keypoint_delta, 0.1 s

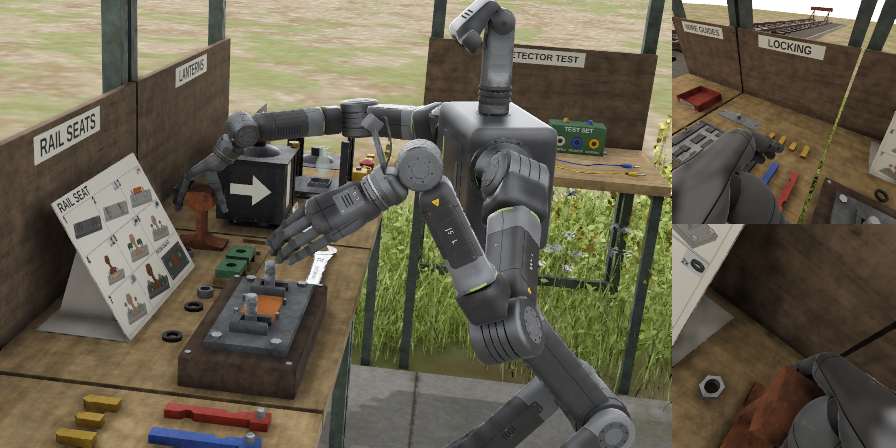R -292 693 2181, 5 100 -6, -99 5 11, 96, tips 16 -12 123, 21 105 124, 4 106 125, -12 107 121, -28 104 102. L -20 474 1367, -39 77 51, 79 0 61, 96, tips 15 12 123, 21 -106 124, 4 -106 125, -13 -107 122, -28 -104 102. Base. Camera 794, 2 31 95, 100 -6 0

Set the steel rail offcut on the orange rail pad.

R500500500t499504501i500499501m500500500r500499500l500499501 L500500500
